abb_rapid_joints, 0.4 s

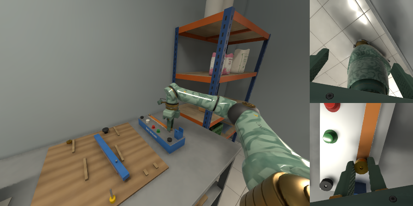R joints 122 77 -94 93 -128 121 141, 514 -492 83, 1 0 -100, 22 -98 0, 22. L joints 61 97 -33 144 142 -115 118, 331 350 63, -7 -1 -100, 49 -87 -3, 110. Torso joints 150. Base. Head -46 20. Camera 224 -67 420, 65 -67 -35, -72 -70 0
T_ROB_R: MoveAbsJ [121.6,77.3,-93.8,92.5,-128.5,121.4,141.0], vmax, fine, tool0;
T_ROB_R: g_MoveTo 22.1;
T_ROB_L: MoveAbsJ [61.0,96.6,-32.9,144.0,142.3,-115.3,118.2], vmax, fine, tool0;
T_ROB_L: g_MoveTo 110.0;
Set_torso [150.3];
Set_base [0.0,0.0,0.0];
Set_head [-45.8,20.3];

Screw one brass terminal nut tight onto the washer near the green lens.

T_ROB_R: MoveAbsJ [121.8,77.3,-94.0,92.5,-128.3,121.3,137.4], vmax, fine, tool0;
T_ROB_R: g_MoveTo 37.1;
Set_base [0.0,0.1,0.0];
